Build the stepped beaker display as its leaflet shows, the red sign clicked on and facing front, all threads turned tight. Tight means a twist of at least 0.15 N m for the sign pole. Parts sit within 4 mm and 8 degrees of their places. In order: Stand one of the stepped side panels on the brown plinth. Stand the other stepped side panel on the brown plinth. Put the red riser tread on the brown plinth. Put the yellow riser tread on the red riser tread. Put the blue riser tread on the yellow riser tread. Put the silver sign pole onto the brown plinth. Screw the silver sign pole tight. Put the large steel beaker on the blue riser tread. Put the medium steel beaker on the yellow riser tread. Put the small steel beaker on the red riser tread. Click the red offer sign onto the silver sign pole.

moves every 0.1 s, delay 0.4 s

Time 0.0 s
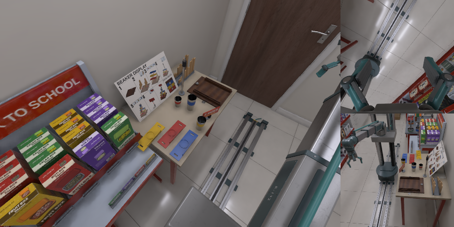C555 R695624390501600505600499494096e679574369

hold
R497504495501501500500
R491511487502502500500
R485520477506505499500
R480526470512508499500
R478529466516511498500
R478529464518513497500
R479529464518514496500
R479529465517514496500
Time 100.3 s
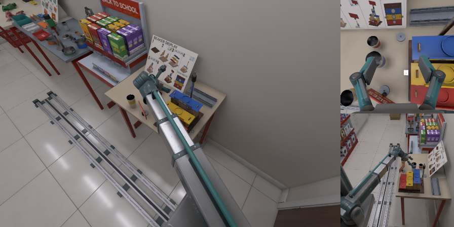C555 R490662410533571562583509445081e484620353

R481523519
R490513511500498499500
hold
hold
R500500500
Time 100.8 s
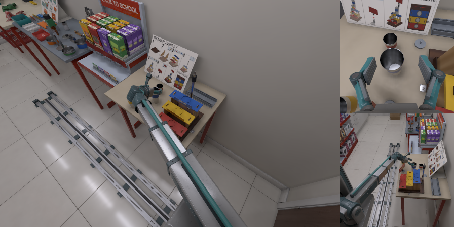C555 R476678422533558575591500460081e471642358

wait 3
R502509504
R504519509
R506528513
R506529514
R505526512
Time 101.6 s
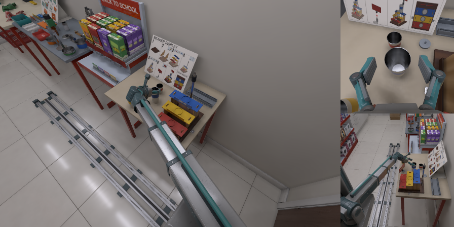C555 R475680424532558575592500461081e469645360

R504519509
R503511505
hold
hold
R500500500500499499460
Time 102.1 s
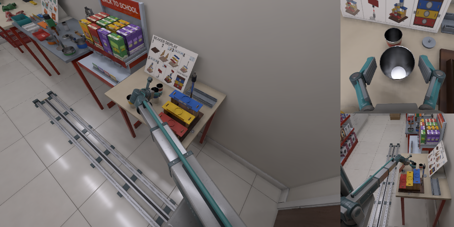C555 R477690429532558575592500460081e470654365

R499500500500499499460
R500500500500500500460
R500500500500500500460
R500500500500500500460
R500500500500500500460
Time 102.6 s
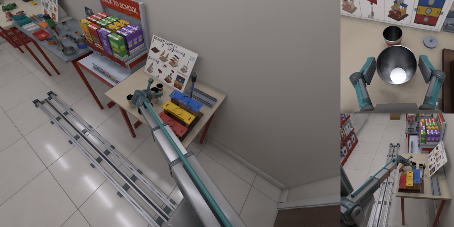C555 R477693430532557575592500461081e471656366

R500500500500500500490
R500500500500500500490
R500500500500500500490
hold
hold
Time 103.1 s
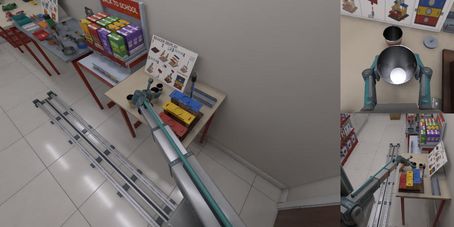C555 R477693430532557575592500461055e471656366

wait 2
R500491500
R500480500
R502464499
R505452498500501500500
R511442495500503500500
R517438492500505500500
R524439488500506500500
R531443484501507500500
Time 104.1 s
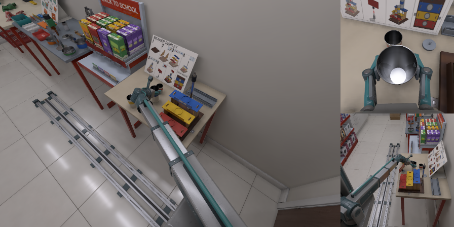C555 R477687430532557575592500461055e471651366

R538449480501508499500
R543455476500509499500
R548462472500509500500
R551469469500509500500
R554478466500508500500
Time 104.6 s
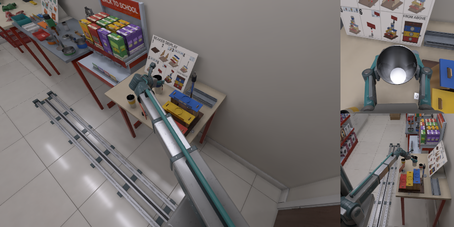C555 R485661426537558573589500455055e476629363

R556486465500508499500
R555496465500507499500
R552503467500506500500
R540509474
R528513482
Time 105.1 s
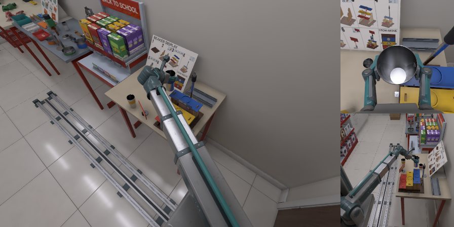C555 R506645414546558568583500444055e491615353

R514511491
R506506496
hold
hold
R500500500
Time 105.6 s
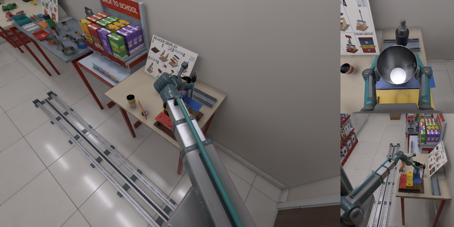C555 R527646401551558564579500438055e506616341

R500501500
R500505500
R500510500500500499500
R500512500
R500511500
R500509500
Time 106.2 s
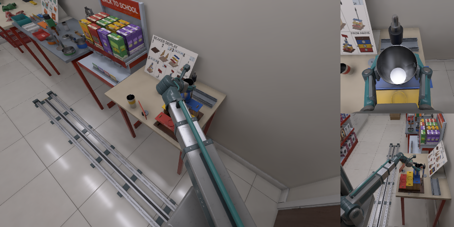C555 R528648400551558564578500438055e508617340

R500507500
R500505500
hold
hold
R500500500500500500519
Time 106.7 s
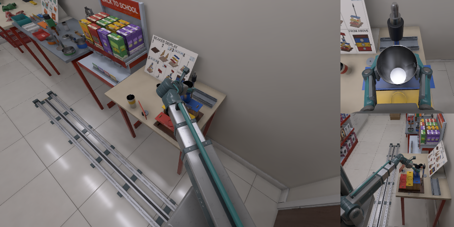C555 R528652400551557564578499438055e508621340

hold
hold
hold
hold
hold
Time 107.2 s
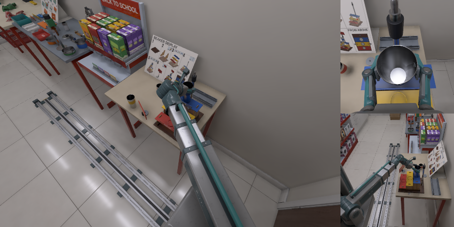C555 R528654400551557564578499438055e508622340

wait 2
R497493497
R495485494
R492477490
R492474489
R491472489
R489472489
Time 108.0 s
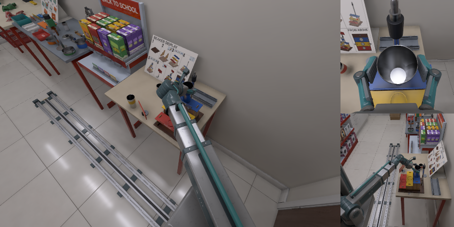C555 R528653400551557564578499438074e508622340

R476474492
R462479495500501500500
R448490502500503500500
R440502507500505500500
R437513511500506500500
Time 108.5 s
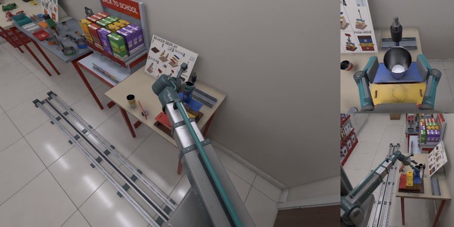C555 R524642395551557564579499438074e505613336

R437520512500507500500
R439524512500507500500
R441528513500507500500
R442530513500507501500
R443533514500507501503
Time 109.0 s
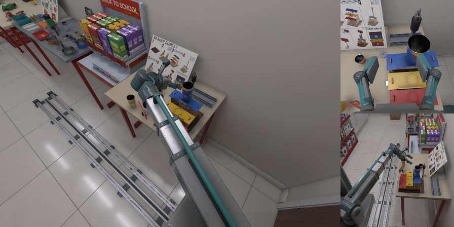C555 R503638396554557562575499434074e484609340

R444534514500507501500
R445536514500507500500
R446537514500507500500
R447539514500506500500
R448540514
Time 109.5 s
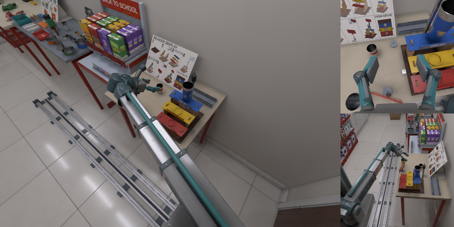C555 R477651402560557555568500426074e457619350

R449541514
R451541514
R454540513
R463534511
R473526508500500501500
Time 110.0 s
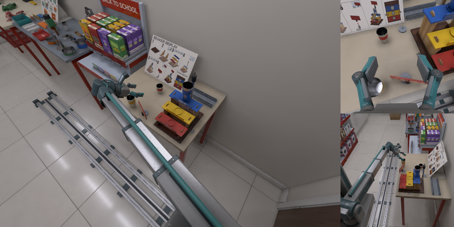C555 R453667408566557550560500420077e432634361

R484515505
hold
hold
hold
R505509502
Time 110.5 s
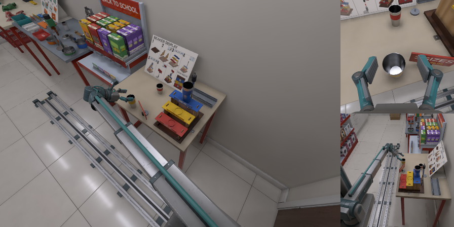C555 R434683413566557549560500420077e414648367

R509519505
R512527508
R512529509
R510525508
R508519506
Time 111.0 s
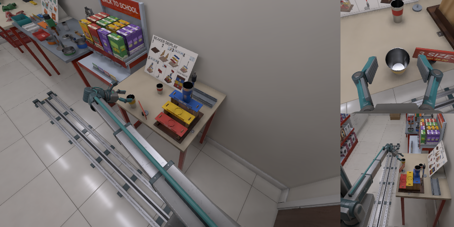C555 R433687414565557549560500420077e413650368

R505510504
hold
hold
R500500500500500500460
R500500500500500500460
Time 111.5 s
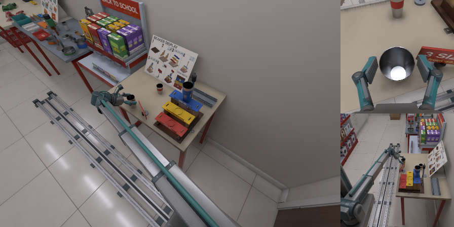C555 R438697417565557549560500420077e417660371

R500500500500500500460
R500500500500500500460
R500500500500500500460
R500500500500500500460
R500500500500500500490
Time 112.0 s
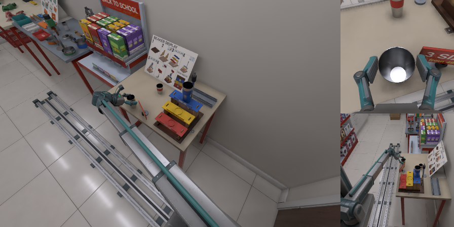C555 R438698418565557549560500420069e417661371

R500500500500500500490
R500500500500500500490
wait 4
R500492500
R500481499
R500465499
R501452497
R507444493500499500500
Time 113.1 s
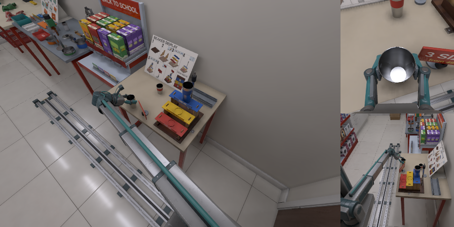C555 R438698418565557549560500420050e417661371

R516444488500497500500
R530450482500494500500
R542458479500492500500
R551468477500490499500
R555475477500490499500
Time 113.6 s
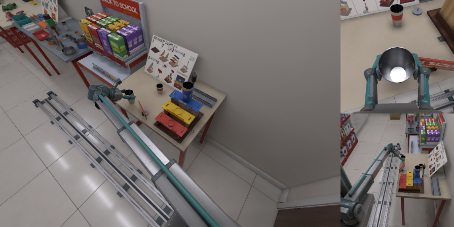C555 R439683417565558549560500420050e418647370

R557481477501489500500
R559484477501490500500
R560487477500491500500
R561489477500493499500
R561492478500495500500
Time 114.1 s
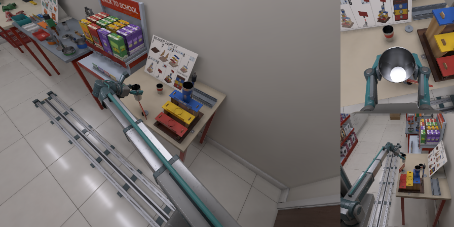C555 R456665408559558557570500428050e439632357

R561494478
R561497478
R561499478
R560503479
R556508481
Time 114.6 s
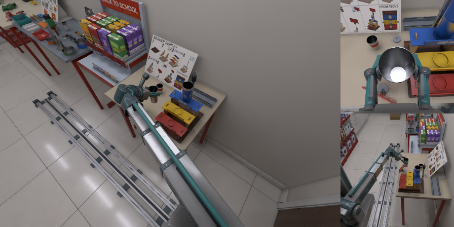C555 R483659398551557564578500438050e468627341

R543513485
R529516490
R514512495
hold
R501501499
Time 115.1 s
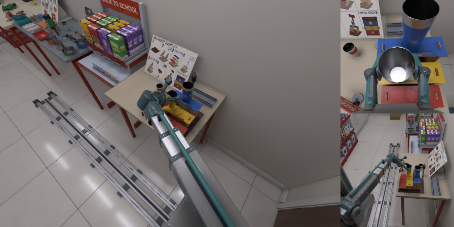C555 R509659389550558565579501438050e493627330

hold
hold
R500505500
R500511500
R500513500
R500512500
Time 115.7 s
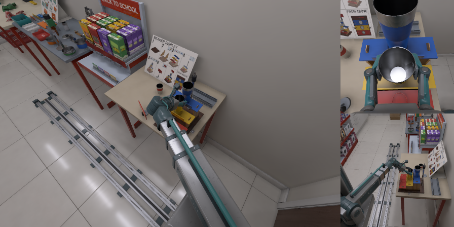C555 R517664386550557564579500438050e499631327

R500509500
R500507500
R500504500
hold
hold
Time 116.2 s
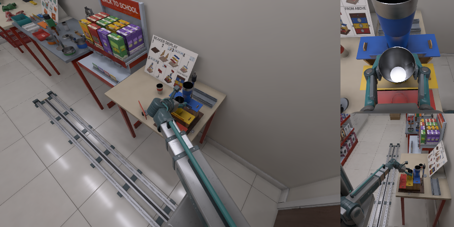C555 R517668386550557565579500438050e499634327

R500501500500500500519
hold
hold
hold
hold
hold
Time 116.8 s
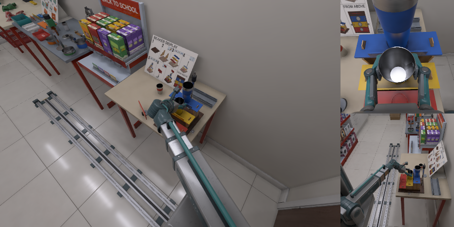C555 R517669386551557565579500438050e499635327

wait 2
R498492497
R495484493
R493477490
R491474489
R491472489
